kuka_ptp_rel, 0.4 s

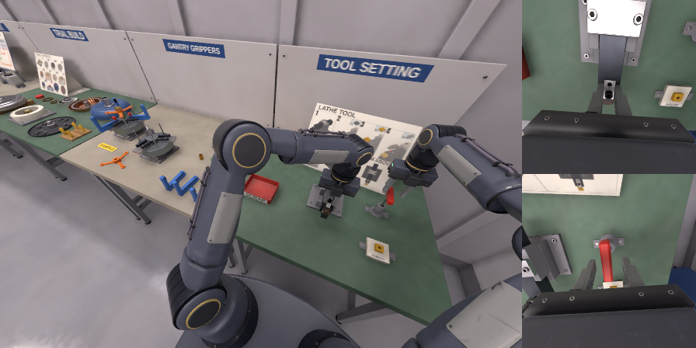R joints 9 43 26 59 -37 87 -165, 590 -239 138, -1 0 -100, 0 -100 0, 44. L joints -29 45 10 76 -24 74 47, 477 -40 115, 0 0 -100, 0 -100 0, 17. Torso joints 462. Base. Camera 47 32 627, 63 29 -72, 41 -91 0

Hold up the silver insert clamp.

R: PTP_REL {A1 -0.88, A2 -0.47, A3 0.12, A4 -2.24, A5 0.22, A6 2.54, A7 -0.62}
L: PTP_REL {A1 -0.06, A2 -0.06, A3 0.02, A4 -0.14, A5 0.04, A6 0.21, A7 -0.01}
L: GRIP(0.0)
